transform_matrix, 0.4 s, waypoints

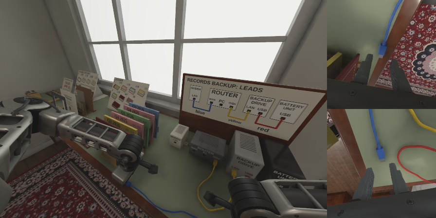R 263 -159 68, -3 -31 -95, 99 -11 0, 31. L 308 247 66, 3 27 -96, -99 10 0, 34. Base. Camera 125 30 523, 82 29 -50, 33 -94 0
right matrix: 0.104 0.994 -0.031 0.263 0.946 -0.109 -0.307 -0.159 -0.308 0.003 -0.951 0.068; gripper: 0.031
left matrix: -0.099 -0.995 0.032 0.308 -0.957 0.104 0.272 0.247 -0.274 -0.003 -0.962 0.066; gripper: 0.034
base: 0.000 0.000 0.000

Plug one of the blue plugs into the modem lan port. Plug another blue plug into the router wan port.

right matrix: 0.104 0.994 -0.030 0.262 0.946 -0.109 -0.306 -0.160 -0.307 0.003 -0.952 0.068
left matrix: -0.099 -0.995 0.031 0.308 -0.956 0.104 0.273 0.247 -0.275 -0.002 -0.962 0.066
base: 0.000 0.000 0.016
